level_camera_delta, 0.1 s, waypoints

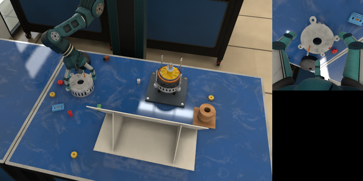R -285 895 810, 0 100 0, -100 0 6, 129, tips 0 -74 153, 63 36 153, -63 36 153. Base. Camera 981, -1 78 63, 100 1 0

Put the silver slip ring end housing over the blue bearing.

R501502501500500500505t500499499i503502499m497502499 B500500500
